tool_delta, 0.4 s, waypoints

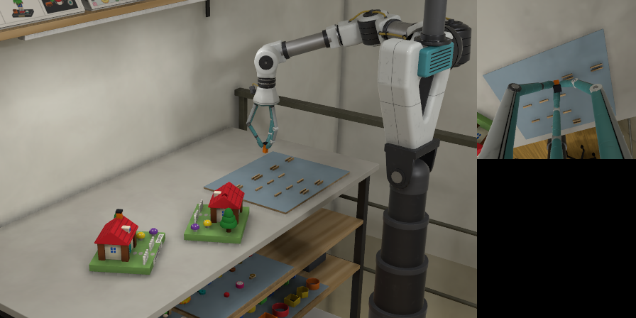R 92 897 2381, 0 100 0, 100 0 6, 13, tips 0 -12 199, 12 7 200, -10 6 200. Base. Camera 1001, 0 37 93, 100 0 0

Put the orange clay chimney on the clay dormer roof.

R341437443500499471487t500505499i495497497m506496498 B500500500
